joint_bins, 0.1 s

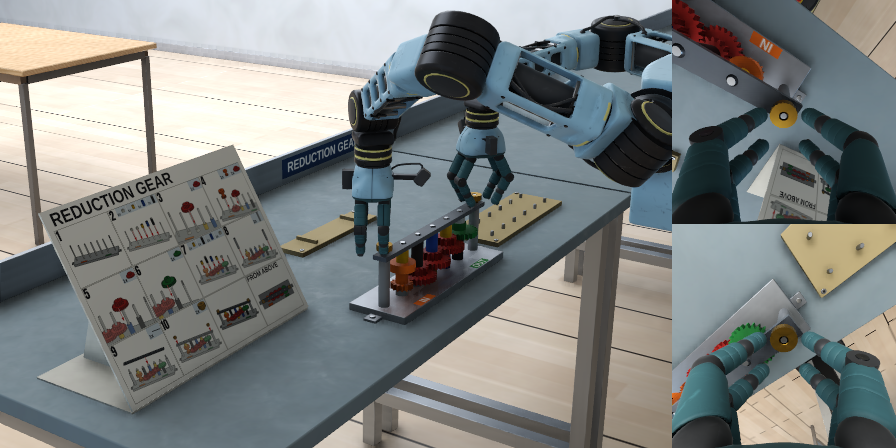R joints 97 29 -99 99 95 -83 -163, 459 -74 126, 0 0 -100, -62 -79 0, 33, tips 18 -24 131, 19 25 131, -19 24 131, -19 -24 131. L joints -51 141 36 100 -62 62 160, 489 240 126, 0 0 -100, -51 86 0, 32, tips 19 24 131, 19 -24 131, -19 -24 131, -19 24 131. Torso joints 708. Base. Camera -384 1598 733, 54 -77 -34, -82 -57 0

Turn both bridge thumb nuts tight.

128 128 128 128 129 128 128 70 128 130 128 128 125 129 128 127 128 128 130 128 128 128 128 128 128 128 128 68 128 126 128 128 131 129 128 130 128 128 126 128 128 128 128 128
